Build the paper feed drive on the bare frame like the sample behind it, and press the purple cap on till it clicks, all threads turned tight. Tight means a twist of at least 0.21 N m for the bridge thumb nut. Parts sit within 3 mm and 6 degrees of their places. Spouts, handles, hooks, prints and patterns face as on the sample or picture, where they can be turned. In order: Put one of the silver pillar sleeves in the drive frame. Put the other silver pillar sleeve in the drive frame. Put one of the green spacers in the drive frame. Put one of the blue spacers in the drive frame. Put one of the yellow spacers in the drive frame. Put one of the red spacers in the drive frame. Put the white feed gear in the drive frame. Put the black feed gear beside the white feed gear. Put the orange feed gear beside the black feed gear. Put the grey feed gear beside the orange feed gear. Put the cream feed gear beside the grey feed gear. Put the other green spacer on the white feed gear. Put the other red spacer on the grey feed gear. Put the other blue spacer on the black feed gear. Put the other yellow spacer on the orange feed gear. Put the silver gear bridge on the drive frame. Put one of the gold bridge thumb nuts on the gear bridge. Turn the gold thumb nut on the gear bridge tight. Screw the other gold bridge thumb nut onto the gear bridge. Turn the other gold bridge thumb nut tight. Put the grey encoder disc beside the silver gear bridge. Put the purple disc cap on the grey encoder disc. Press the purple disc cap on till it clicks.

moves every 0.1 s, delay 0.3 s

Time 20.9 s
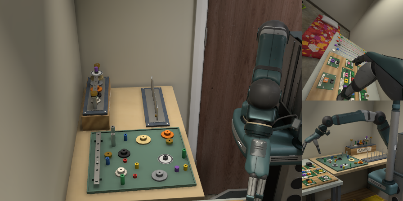C529 R559652411499600500468500405096t515488623i524605624m506606625e594594523

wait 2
Ri501500500
Ri502500500m501500500
Rm502500500
Rm502500500
hold
Ri501500500
hold
Rt500501500i501499500m500499500
R501500501t500511501i500485501m500488500
R502500501t500512501i500485501
R502500501t500515501i500487500m500488500
Rt500513500i500489500m500488500
Rt500513500i500488500m500488500
Rt500512500i500488500m500488500
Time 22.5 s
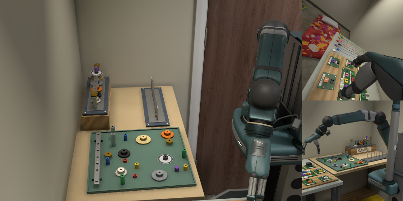C529 R560653412500600500468500405080t515498624i524592625m506596625e594594524

Rt500512500i500488500m500488500
Rt500510500i500488500m500488500
Rt500509500i500490500m500488500
Rt500509500i500495500m500495500 B500500498
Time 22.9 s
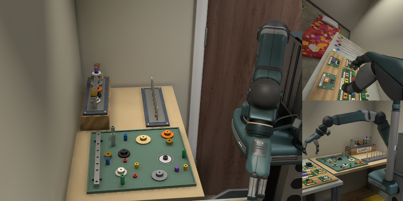C529 R560653412500600500468500405052t515513624i524578625m506582625e594594524

Rt500503500i500497500m500495500 B498500492
Rt500504500m500496500 B496500481
Rt500501500i500498500m500498500 B493500469
R499499501500501500500t500506499i499496499m500497499 B491500458
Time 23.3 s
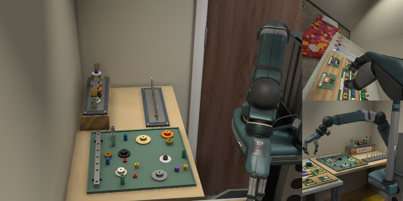C529 R560653412500600500468500405030t515524625i524568625m506570625e594594524

Rt500502500i499500500m500499500 B489501449
Ri500501500 B488501440
R500500501500500500500 B486501434
B484501428
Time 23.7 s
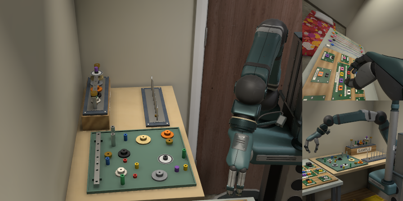C529 R548652419500600500458500409023t515528624i523565625m506567625e594594526

B483501424
R499500500 B483501421
B483501420
B483501420
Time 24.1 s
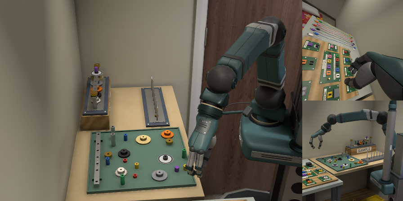C529 R527652436500600500441500419024t515528625i524566625m506566625e594594532

B484501422
B485501426
B486501433
B487501440
